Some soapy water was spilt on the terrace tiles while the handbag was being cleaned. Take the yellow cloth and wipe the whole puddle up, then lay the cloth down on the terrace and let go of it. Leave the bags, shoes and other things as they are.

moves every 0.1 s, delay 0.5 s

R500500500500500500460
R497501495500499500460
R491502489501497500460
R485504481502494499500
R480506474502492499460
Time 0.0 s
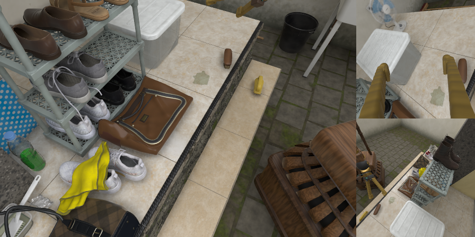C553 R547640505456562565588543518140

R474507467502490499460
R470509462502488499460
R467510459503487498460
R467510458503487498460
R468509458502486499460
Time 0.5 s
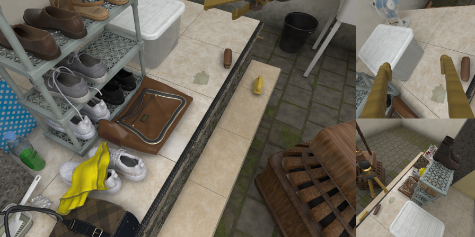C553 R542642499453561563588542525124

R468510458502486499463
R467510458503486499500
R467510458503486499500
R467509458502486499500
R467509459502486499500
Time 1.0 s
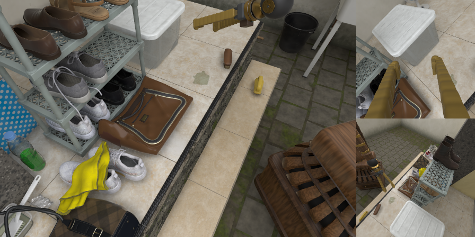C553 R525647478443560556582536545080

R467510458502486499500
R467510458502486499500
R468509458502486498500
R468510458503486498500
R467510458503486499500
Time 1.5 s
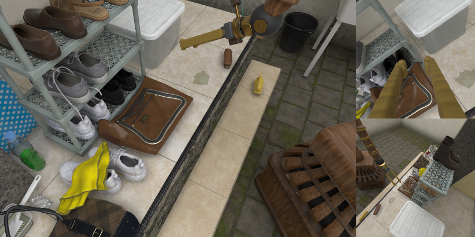C553 R509652457433559545571531564047

R467509458502486499500
R467509458502486499500
R468510458502486499500
R468510459502487499500
R468510458502487498500
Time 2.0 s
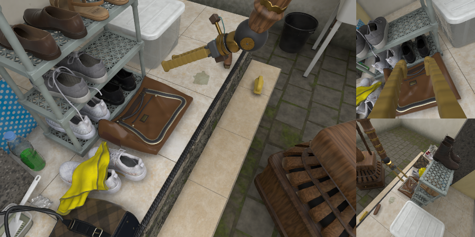C553 R489658431426560530552523582047

R467509458503486498500
R468509459503486499500
R467510459502486499500
R467510459502486498500
R468510458502486498500
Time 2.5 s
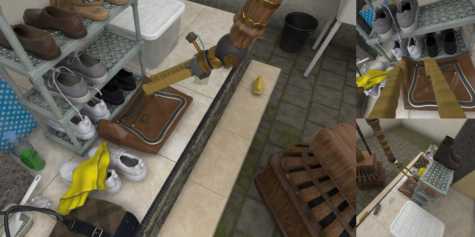C553 R472664408422561516532517593047

R468510459502487499500
R468511458503487499500
R468513459503486498500
R468515461502486498500
R469519463502486499500
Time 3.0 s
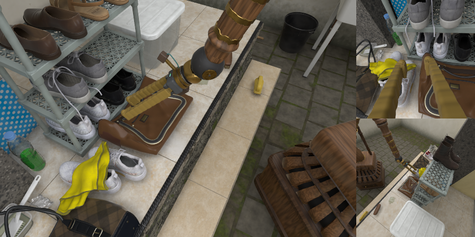C553 R454670385423564500509510599047

R470523465503486499500
R471528469503487499500
R474529474502488499500
R478527479501490499500
R483521485501492499500
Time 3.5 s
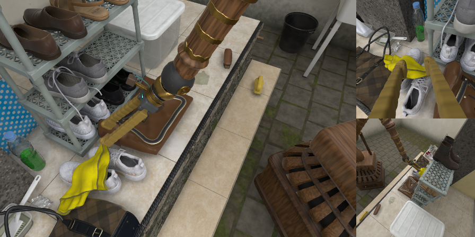C553 R438676365427567487487505599047

R489516490501494500500
R494509494
R497503498
hold
R500499501500499500500
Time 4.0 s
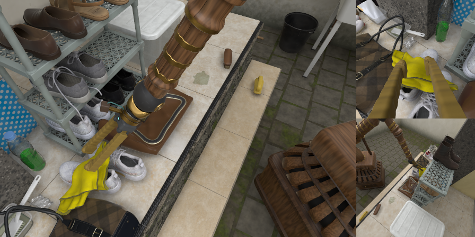C553 R422692347434570474464501593047

hold
R500500500500500500500
hold
hold
R500501500
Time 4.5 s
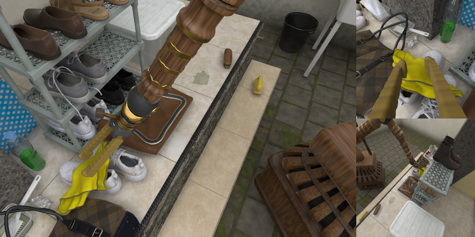C553 R419695345435571472460500592047

R499503499
R499504498
R499504498
R498504499
R498505499
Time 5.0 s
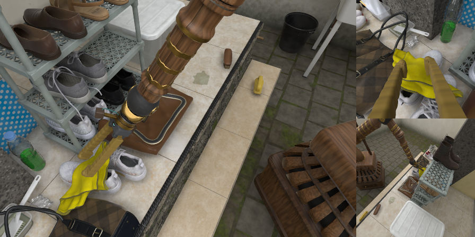C553 R419695345435571472460500592047

R499505499
R499505499
R499504499
R499504499
R499504499
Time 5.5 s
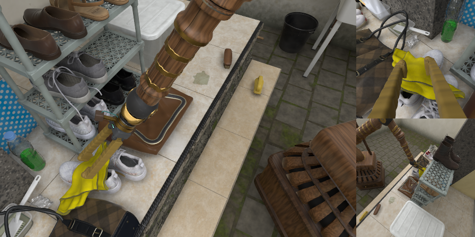C553 R419697344435571472460500592047

R500505499
R500505500
R500505500
R500505500
R500505500
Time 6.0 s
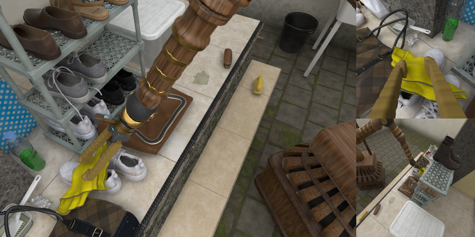C553 R418701344435571472460500592047

R500505500
R500505500
R500505500
R501506500
R500499500
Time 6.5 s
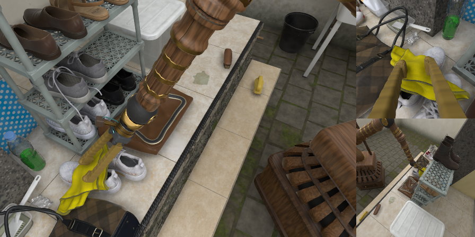C553 R418704344435571472460500592047

R500499500
hold
hold
hold
hold
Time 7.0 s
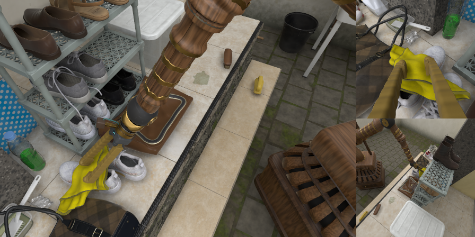C553 R418705344435570472460500592047

R501500499500500500490
R501500499500500500490
R500501500500500500490
R500501500
hold
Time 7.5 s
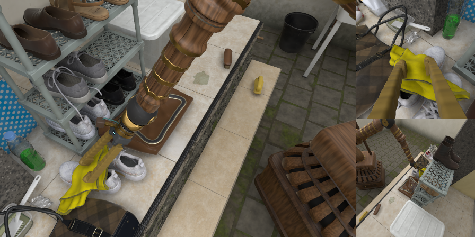C553 R418705344435571472460500592047

hold
R501501499499500500490
R501501499499500500490
R501501499500500500490
R501501499500500499490
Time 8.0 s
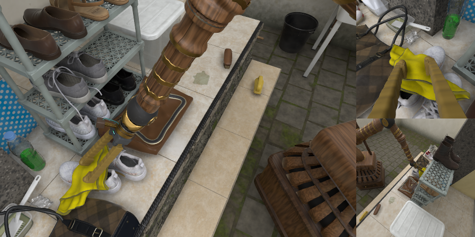C553 R418705344435571472460499592047

R500501499499500499490
R500501499499500500490
R501502499500500500490
R501503499500500500490
R501503499499500499490
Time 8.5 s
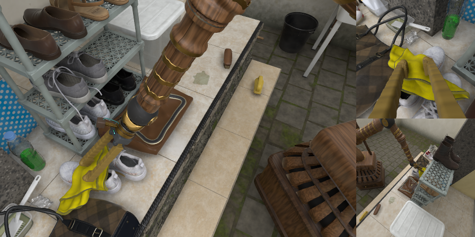C553 R418705344435570472460499592039

R501503500499500499490
R501503500499500500490
R501503500499500500490
hold
R501504500
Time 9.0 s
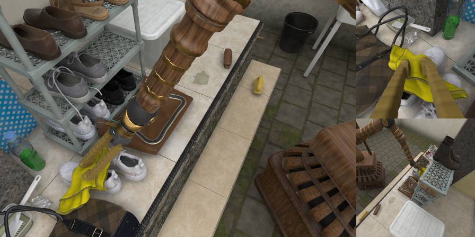C553 R418704344435570472460499591027

hold
hold
R501505499
R501504499
R501502499
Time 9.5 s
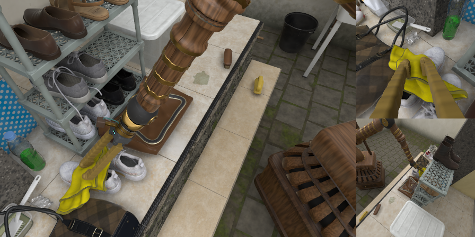C553 R418704344435570471459499591026

R500500499499501499500
R500498500
R500497500
R500497500500500500490
R500496500500500500490
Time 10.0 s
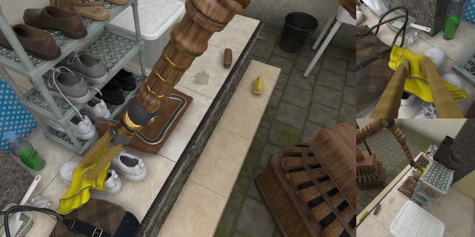C553 R418704344435570471459499591026

R500495500499501499490
R500495500499501500490
R500495501500500500491
R500497501500500500494
R500498500500500500495
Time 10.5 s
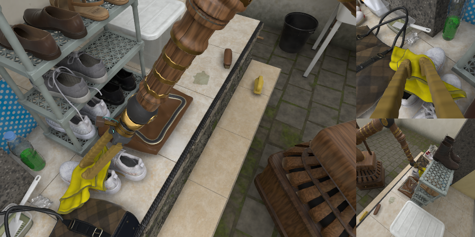C553 R418703344435570471459499591021

hold
hold
hold
hold
R500491501
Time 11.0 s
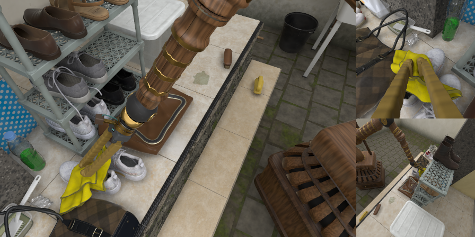C553 R418701344435570471460500592008

R501481501
R503471501
R505464502
R509456504500500499500
R514453506
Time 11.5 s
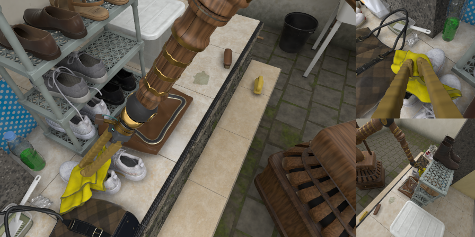C553 R418701344435570471460500592007

R521453510501501499500
R527457514501502498500
R532463518500502498500
R535470523500502498500
R536479530500503498500
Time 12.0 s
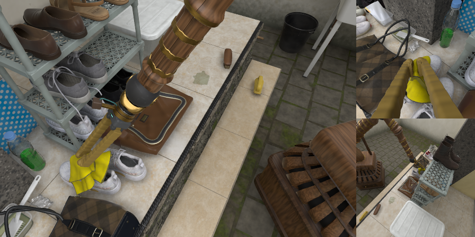C553 R421681345435571472460500592007

R537488536499504498500
R536496538499505498500
R534501540499506498500
R532504542499506499500
R532506542499506499500
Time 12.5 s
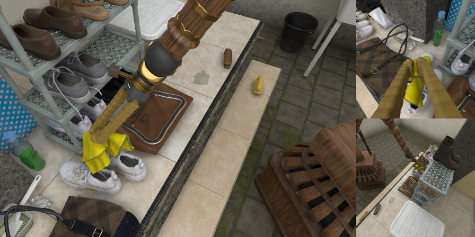C553 R437661355435572475464500593007

R532506542500506498500
R531506543500506498500
R531506543499506498500
R532506542499506498500
R532506542500507498500
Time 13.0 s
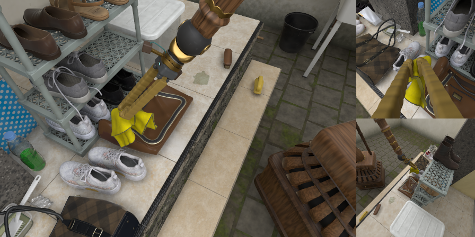C553 R456660378434572480473503596007

R531506542500507499500
R531506542500506499500
R531506543499506498500
R532506543499507498500
R531505543500507498500
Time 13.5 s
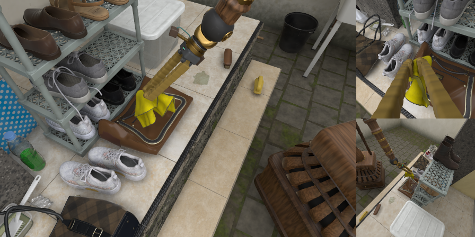C553 R474663401433573485484505599007

R531506542500507498500
R531508542500507499500
R530510543500507499500
R528513543499507498500
R526518541499507498500
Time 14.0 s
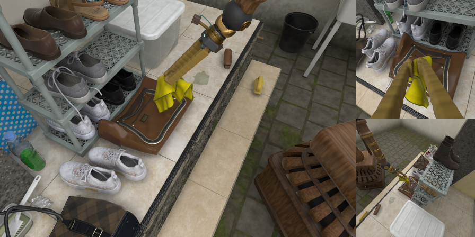C553 R491667424433574491495508600007

R524524540500507499500
R520530538500506499500
R517534536500506498500
R514539532500506498500
R511543527500505499500
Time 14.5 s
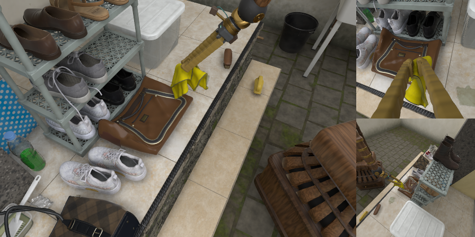C553 R506672446434575497506510599007

R508546521500504499500
R506547515500504499500
R504543509
R502537505
R501528503501501500500
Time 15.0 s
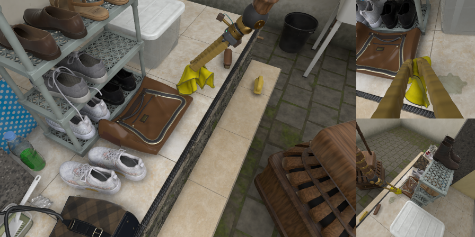C553 R518692467435576502516511598007

R501519501
R501509501
R500503500
hold
hold
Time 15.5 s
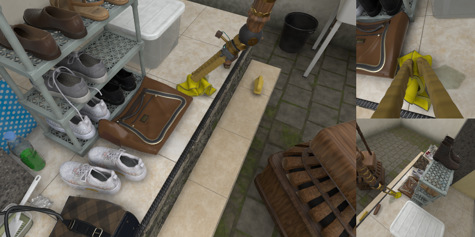C553 R520715473436577504520512597007

hold
hold
R500500500
R500501500
hold
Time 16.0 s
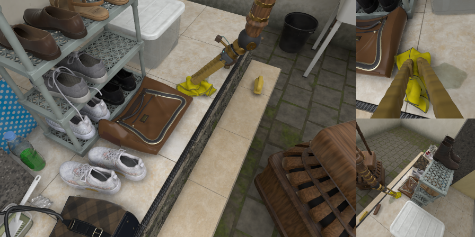C553 R520718474436576505520511597007

hold
R500500500
R500501500
hold
R501500501
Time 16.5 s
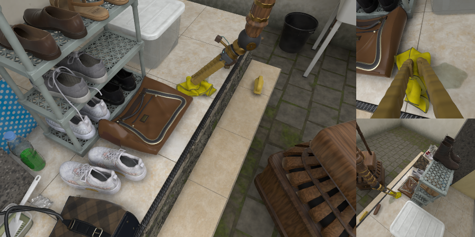C553 R520719474436576505520511597007

R503500505
R505500509
R509500515
R511501519
R512501522
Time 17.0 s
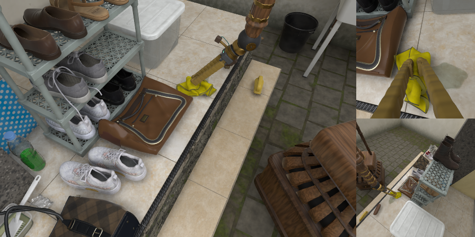C553 R520719474436576505520511597007

R513500523
R513499524
R513500524
R513501523
R513500524
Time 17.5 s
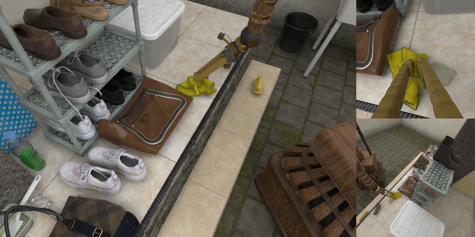C553 R524720480436576505520511597007

R513500524
R513500524
R512501524
R509501524
R499500522
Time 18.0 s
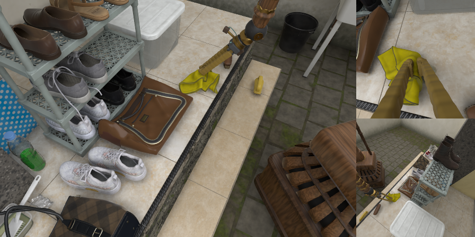C553 R532720494436576504520511597007

R488500518
R480501509
R477500499
R480500488
R484500480
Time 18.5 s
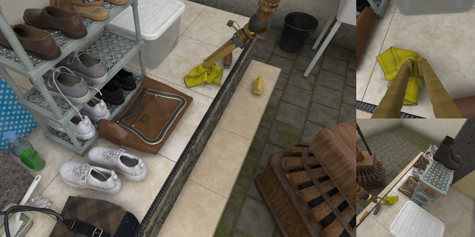C553 R537720507436576504520512597007

R486500477
R487500476
R487501477
R486501476
R487500476
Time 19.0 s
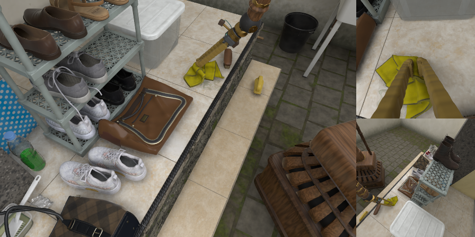C553 R528721508436577504520511597007

R487500476
R487501477
R487501476
R488500476
R490500475
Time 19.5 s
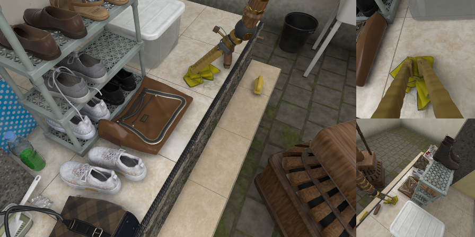C553 R520721494436577505521511597007

R499501477
R509501481
R517501493
R519501506
R518501516
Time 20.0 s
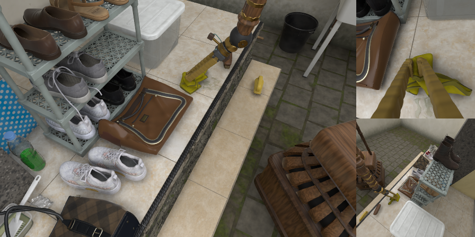C553 R513722481436577505521511597007

R514501522
R512501525
R512501524
R512500525
R511500525
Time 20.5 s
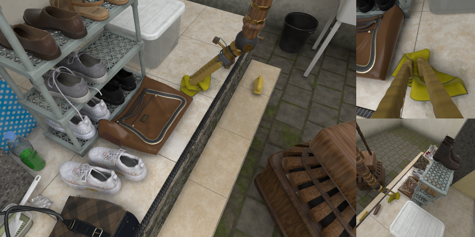C553 R518722476436576505521511597007

R511500525
R511500524
R512500525
R512500525
R512500525
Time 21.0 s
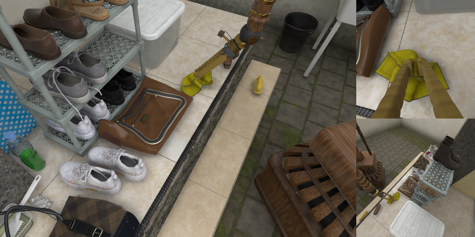C553 R526723491436576504520511597007

R511501524
R510501521
R508500517
R505500510
R502500503
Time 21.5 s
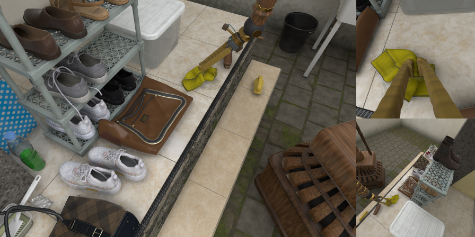C553 R532723504436576504520512597007

hold
hold
hold
R499491503
R498481507501501500500
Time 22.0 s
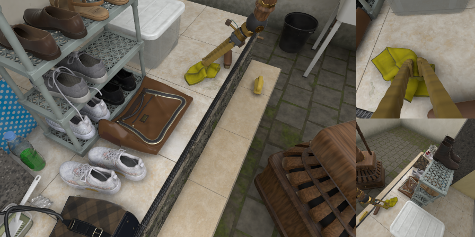C553 R536723513436576504520511597007

R497471510502501501500
R496464512502500501500
R495459515502500500500
R494457519502501500500
R492462525502501501500
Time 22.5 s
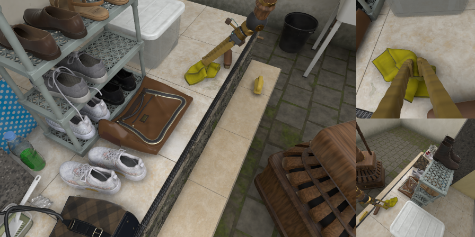C553 R536721514436576505521511597007

R490470531503501501500
R489489536503501501500
R489509537503501501500
R492528528504501501500
R495538517504501501500
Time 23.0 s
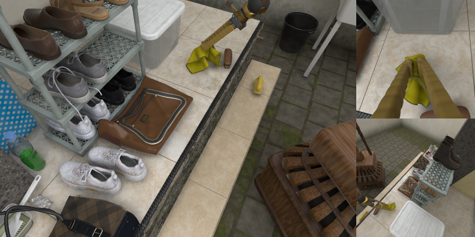C553 R533700522435575508521507597007

R498540508503501501500
R500535503503501501500
R500526500
R500518500
R500509500501501501500
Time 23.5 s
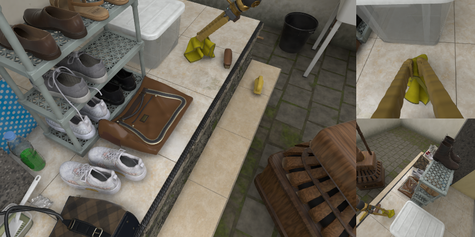C553 R528703539434574512522503598007

hold
hold
hold
hold
R501492497500500499500
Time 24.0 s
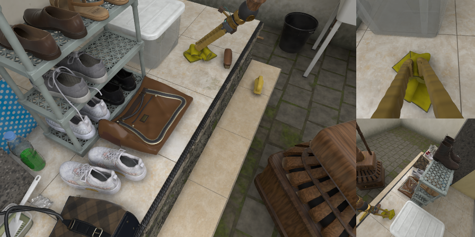C553 R528718540434573515522501598007

R502484492500499499500
R502475488499497498500
R502469485498496498500
R504463481497496498500
R506462476497495497500
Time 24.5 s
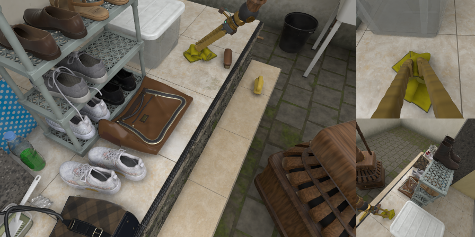C553 R528719540433573515522500597007

R509467469497494497500
R512475463497494497500
R515485459496495497500
R517493456496494496500
R517498454497494497500
